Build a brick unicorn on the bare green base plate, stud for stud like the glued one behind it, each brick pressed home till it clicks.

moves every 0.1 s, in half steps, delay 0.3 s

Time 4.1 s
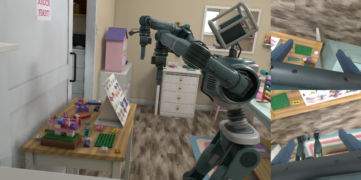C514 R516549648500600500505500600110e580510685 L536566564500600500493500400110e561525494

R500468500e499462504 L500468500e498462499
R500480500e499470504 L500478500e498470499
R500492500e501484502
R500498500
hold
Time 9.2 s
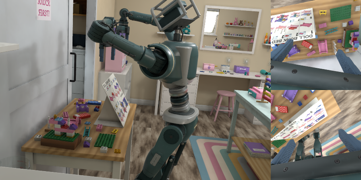C514 R480538721500600500545500589110e554497730 L465556636500600500454500411110e460512561

B505499496
B504499497
B503500498
B502500499
hold
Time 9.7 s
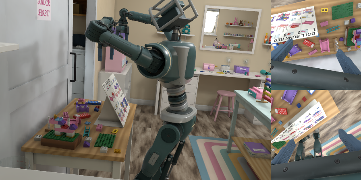C514 R479538724500600500546500589110e553497732 L462556640500600500453500412110e456512565

hold
hold
hold
hold
hold
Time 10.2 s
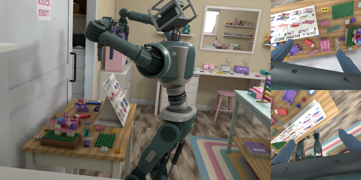C514 R479538725500600500546500589110e553497733 L462556641500600500453500412110e455512566

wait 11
L501498498500500500460
L506494484500498500460
L516488467500496500460
L532484448500494500460
L546486434500490500460
L560510424500486500460
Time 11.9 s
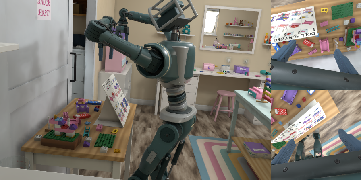C514 R479538725500600500546500589110e553497733 L463555638500600500453500411092e455512565

L564538421500484500461e520514426
L536564418499482498500
L500578415499480498500
L469584415499478498500
L450580416498478499500
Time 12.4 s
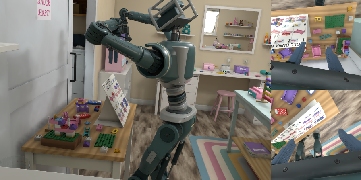C514 R479538725500600500546500589110e553497733 L476558620499600501463500407047e459514549

L445576418498478499500
L445576418498478501500
L449578416501478502500
L452582415500480500500
L463586417498480501500
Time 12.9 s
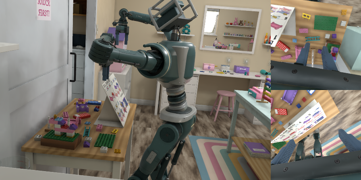C514 R479538725500600500546500589110e553497733 L466579598500600500482500402031e468531525

L476590417498482501500
L495592421499484502500
L515594426499486502500e579526462
L541594435e580524466
L558592445500498500500e581520470
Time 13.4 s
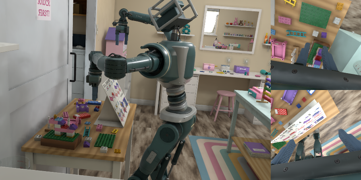C514 R479538725500600500546500589110e553497733 L456601577500600500500500400031e485544509

L574588453
L582584459e564488483
L586580465e539466490
L585576471e506452500
L577568477e483460505
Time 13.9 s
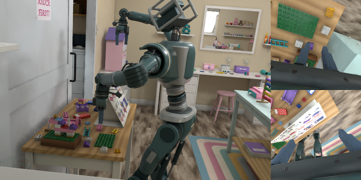C514 R479538725500600500546500589110e553497733 L470626562500600500505500400031e506549501

L562556483e468476511
L542544489e466492511
L526534495e467500509
L512518499e481502505
L504506499498500501500
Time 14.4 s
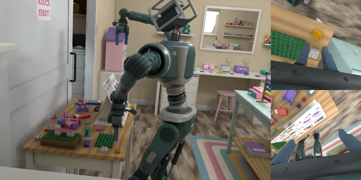C514 R479538725500600500546500589110e553497733 L489644556500600501505501400031e507540500

hold
hold
L498514501
L498530501e462512514
L498542501e451516517
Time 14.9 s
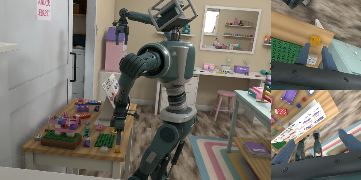C514 R479538725500600500546500589110e553497733 L491647555500600500505500400031e503540501

L498542501e455522518
L496534501e466520513
L498524501e476514511
L500514500
hold
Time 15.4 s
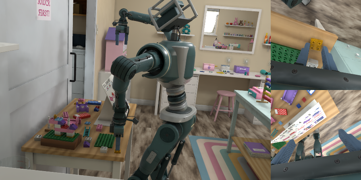C514 R479538725500600500546500589110e553497733 L491655555500600500505500400031e494544505

hold
L500500500500500500469
hold
hold
hold
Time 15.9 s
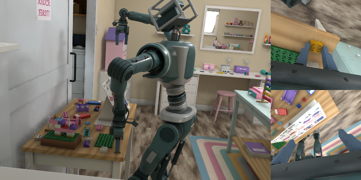C514 R479538725500600500546500589110e553497733 L491658555500600500505500400031e491546506

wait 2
L499482502
L498462507
L488448524500502500500
L478446547500504500500
L464460580500508500500
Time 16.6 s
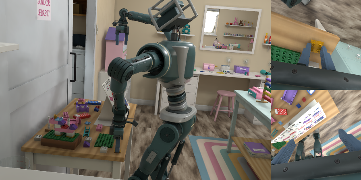C514 R479538725500600500546500589110e553497733 L491657556500600500505500400025e492545506

L455480603500508500500
L449496611500508500500
L449506609500508500500
L456514597500508500500
L466520580
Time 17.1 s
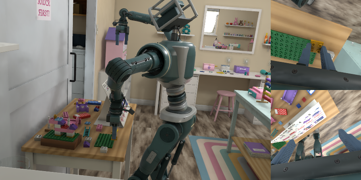C514 R479538725500600500546500589110e553497733 L484646571500600500501500400025e486548509

L476522556502502501500
L483518536502502501500
L492510517
hold
L500500500
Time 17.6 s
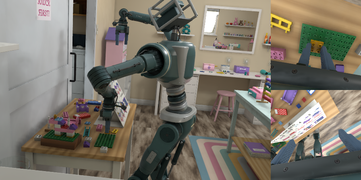C514 R479538725500600500546500589110e553497733 L474649594500600500495500400025e467560527

hold
L500502500
L500508500
L502516501e492500508
L502518501e492502510
L501516502502500499500
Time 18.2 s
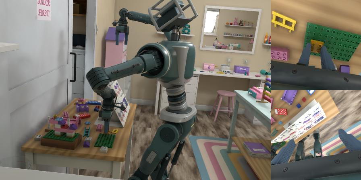C514 R479538725500600500546500589110e553497733 L473651596500600500495500400025e466561529

L501512502
L501508502
L502506499
L502506499
L500510500
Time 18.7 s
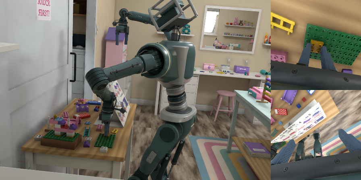C514 R479538725500600500546500589110e553497733 L473655596500600501495501400025e465562531

L499514498
L499518498
L499518496498500499500
hold
hold
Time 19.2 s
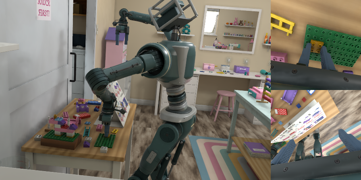C514 R479538725500600500546500589110e553497733 L473656596500600501495501400025e465563531

hold
L499508498
L500502500500500500500
L500500500
hold
hold
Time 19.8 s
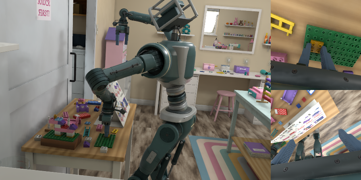C514 R479538725500600500546500589110e553497733 L473656596500600501495501400025e465563531

hold
L500500500500500500514
hold
hold
hold
L500496500
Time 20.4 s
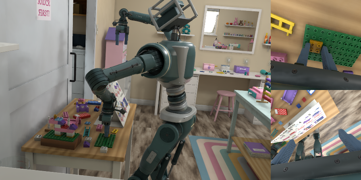C514 R479538725500600500546500589110e553497733 L473656596500600501495501400034e465563531

L496480499
L485462500
L460448498
L431442496
L405440492501498502500
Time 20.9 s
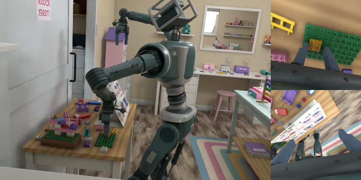C514 R479538725500600500546500589110e553497733 L473653596500600501495501400039e465562531

L388440493501496502503
L381442495501496504500
L377446496499496504500
L375454498499496504500
L371462499500496506500e473484532
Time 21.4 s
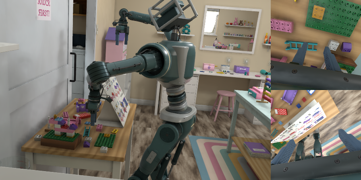C514 R479538725500600500546500589110e553497733 L451638595499600501497501400042e466554527

L368474496500496506500e470490541
L367488490500496506500
L372508478500496506500
L379526464500496506500
L394544444499496504500
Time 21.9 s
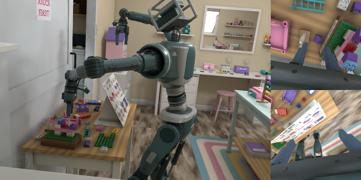C514 R479538725500600500546500589110e553497732 L417628594495600501500501400042e461550533

L414558426499496504500
L440566423
L461564434
L480556458
L491544475
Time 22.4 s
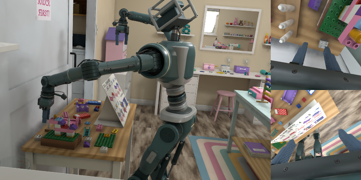C514 R479538725500600500546500589110e553497732 L389637581491600501504501400042e455556545

L497526490
hold
hold
hold
L499512502
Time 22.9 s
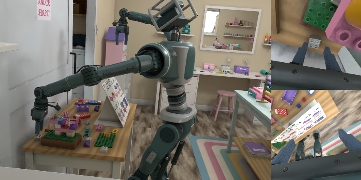C514 R479538725500600500546500589110e553497732 L385648573491600500503501400042e455563549

L496526507501498502500
L496538507
L495540503
L496532501
L498524501
hold
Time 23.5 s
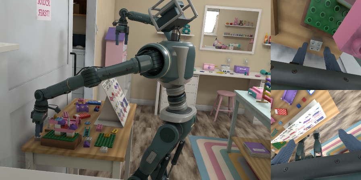C514 R479538725500600500546500589110e553497732 L384653575490599501504501400042e455566553

L500504500
hold
L501500502500500500460
L500500500500500500460
L500500500500500500463
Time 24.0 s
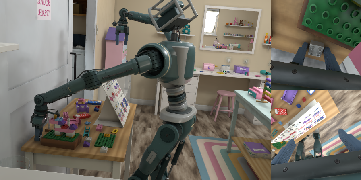C514 R479538725500600500546500589110e553497732 L384658575490599501505501400042e455570557

hold
hold
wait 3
L501482502500498500500
L502462508500494500500
L505444519500484500500
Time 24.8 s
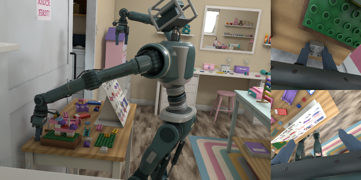C514 R479538725500600500546500589110e553497732 L384658575490599501505501400030e455570557

L512432536500476500500
L529424552500464500500
L549422557500456500500
L577436548499450498500
L600452533499446498500e517460448
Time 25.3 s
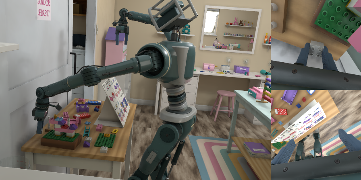C514 R479538725500600500546500589110e553497732 L385647579490599500515501401030e454563551

L616472516499442498500
L622486507499440498500
L623502502501438498500
L623512504501438498500
L624524506499440498500
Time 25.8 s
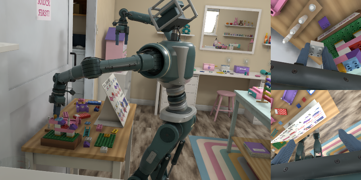C514 R479538725500600500546500589110e553497733 L406632589491599495556501417030e458552539

L621530511500442500500
L618534516500446500500
L617536518502448499500
L615538519502454499500e497520511
L609540518500460500500
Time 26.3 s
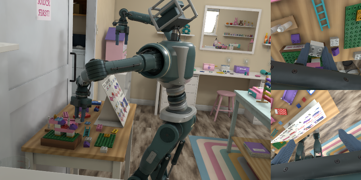C514 R479538725500600500546500589110e553497733 L438636591495600492591501458030e464553529

L592538517499474498500
L574538513499488498500
L548534510
L528528505500498500500
L511516503
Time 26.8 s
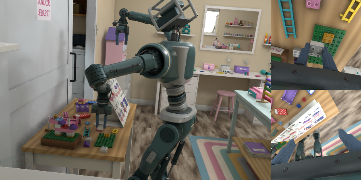C514 R479538725500600500546500589110e553497732 L467646595499600491600500493030e463559532

hold
hold
hold
L497506503
L495512505
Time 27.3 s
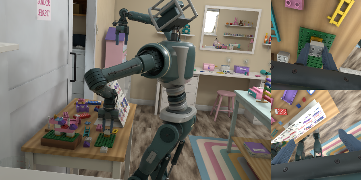C514 R479538725500600500546500589110e553497732 L474651597500600491600500495030e462563535

L497512505
L501508502
L500506500
L500508500
L499510498
L499514498
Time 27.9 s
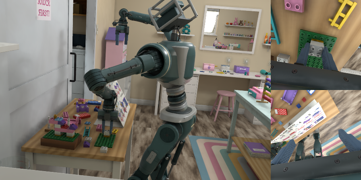C514 R479538725500600500546500589110e553497732 L473653597500600491600500495030e462564536

L499518498
L501518498
L501518496
hold
hold
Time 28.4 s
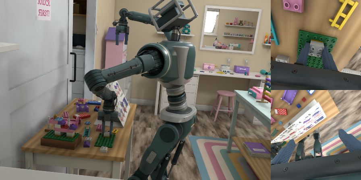C514 R479538725500600500546500589110e553497733 L473655597500600491600500495030e462565536

hold
L499510498
L500502500
L500500500
hold
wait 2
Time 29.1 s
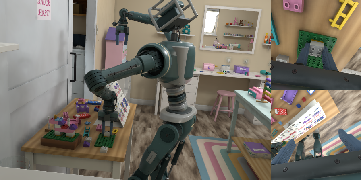C514 R479538725500600500546500589110e553497733 L473655597500600491600500495030e462565536

L500500500500500500514
hold
hold
hold
L500498500
L498486501
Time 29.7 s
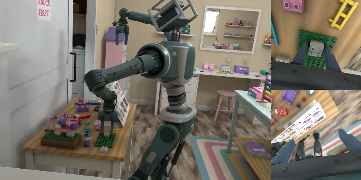C514 R479538725500600500546500589110e553497732 L473655597500600491600500495044e462565536

L498470501
L499452502504500501500
L499442504508500500500
L488446507510500499500
L476460513512500499500
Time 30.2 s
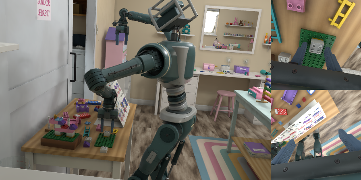C514 R479538725500600500546500589110e553497732 L473650598500600491600500495044e462564535

L475486513
L479506508504500501500
L489512505
hold
hold
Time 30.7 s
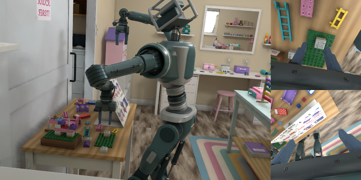C514 R479538725500600500546500589110e553497732 L469641600500600500600500495044e465558530

hold
B500499502
B500498509
B499495518
B499493529
B499490539
B499488548
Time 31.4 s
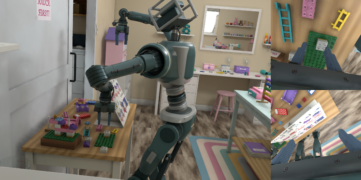C514 R478538724500600500546500589110e552497733 L468642600499600500600501496044e465559530

B498485555
B498484562
B498482569
B499481575
B499479579
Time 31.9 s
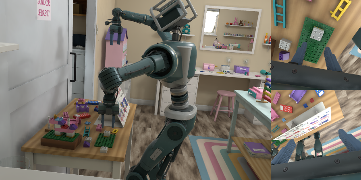C514 R467538715500600500532500595110e539497734 L475642590499600500599501511044e483559521

B498479582
B498478584
B498478584
B498478583
B498479582
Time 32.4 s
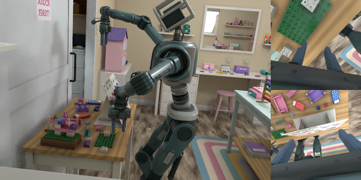C514 R450538694500600500505500600110e513497732 L492642577499600500593501537044e518559511

B499480579
B499481574
L500500500 B499482568
B498484562
B498486555
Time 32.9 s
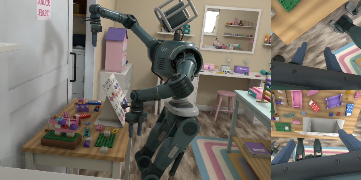C514 R438538667500600500475500597110e488497722 L513642567499600500577501563044e558559513

B499488546
B499490537
B499493528
B499496518
B500498508
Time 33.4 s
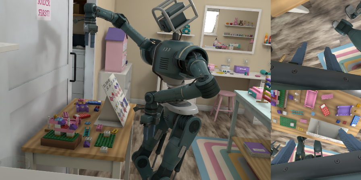C514 R435538646500600500455500589110e472497710 L530642565499600500562501579044e585559521

hold
hold
hold
hold
hold
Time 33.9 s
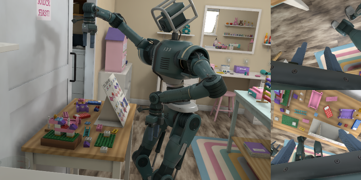C514 R435538640500600500450500586110e468497707 L535642564499600500557501582044e592559524

hold
R500504500 L500504500
R500516500e500516500 L500516500e500516500
R500528500e500530500 L500528500e500530500
R500532500e500534500 L500532500e502534499
R500522500e502522499 L500522500e502522499
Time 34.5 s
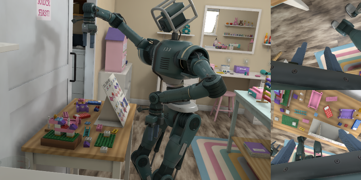C514 R435538640500600500450500586110e468497707 L534642564499600500557501582044e592559524

Re502510499
R500500500 L500500500
hold
hold
hold
